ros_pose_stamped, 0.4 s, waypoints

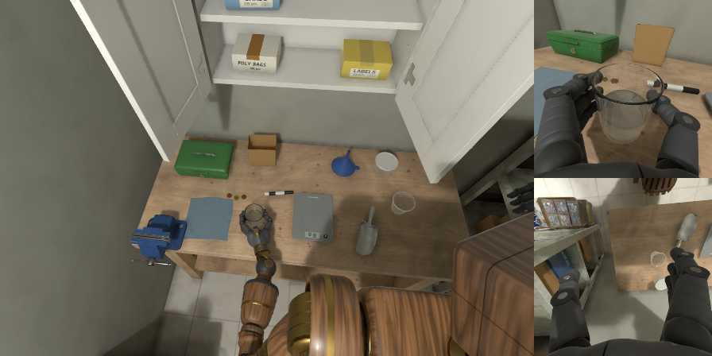R 435 -370 449, 0 0 -100, 0 100 0, 126, tips 0 -75 145, 23 74 147, 0 74 147, -23 74 147. L 495 449 58, 93 33 -14, 34 -94 0, 65, tips 0 46 145, 23 -37 147, 0 -37 147, -23 -37 147. Camera 26 314 1145, 51 8 -85, 11 -99 -2
right_pose: {position: {x: 0.4351, y: -0.3696, z: 0.4495}, orientation: {x: -0.001, y: -1.000, z: -0.001, w: 0.000}}
right_gripper: {position: 0.1261}
right_thumb: {thumb_x: 0.0000, thumb_y: -0.0753, thumb_z: 0.1451}
right_index: {index_x: 0.0230, index_y: 0.0736, index_z: 0.1467}
right_middle: {middle_x: 0.0000, middle_y: 0.0736, middle_z: 0.1467}
right_ring: {ring_x: -0.0230, ring_y: 0.0736, ring_z: 0.1467}
left_pose: {position: {x: 0.4946, y: 0.4494, z: 0.0575}, orientation: {x: -0.743, y: -0.129, z: -0.647, w: 0.112}}
left_gripper: {position: 0.0652}
left_thumb: {thumb_x: 0.0000, thumb_y: 0.0456, thumb_z: 0.1447}
left_index: {index_x: 0.0230, index_y: -0.0374, index_z: 0.1466}
left_middle: {middle_x: 0.0000, middle_y: -0.0373, middle_z: 0.1466}
left_ring: {ring_x: -0.0230, ring_y: -0.0372, ring_z: 0.1466}

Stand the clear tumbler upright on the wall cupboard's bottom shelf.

right_pose: {position: {x: 0.4350, y: -0.3697, z: 0.4495}, orientation: {x: -0.001, y: -1.000, z: -0.001, w: 0.000}}
left_pose: {position: {x: 0.4949, y: 0.4491, z: 0.0682}, orientation: {x: -0.746, y: -0.115, z: -0.649, w: 0.100}}
left_gripper: {position: 0.0504}
left_thumb: {thumb_x: 0.0000, thumb_y: 0.0153, thumb_z: 0.1391}
left_index: {index_x: 0.0230, index_y: -0.0188, index_z: 0.1436}
left_middle: {middle_x: 0.0000, middle_y: -0.0188, middle_z: 0.1436}
left_ring: {ring_x: -0.0230, ring_y: -0.0187, ring_z: 0.1436}
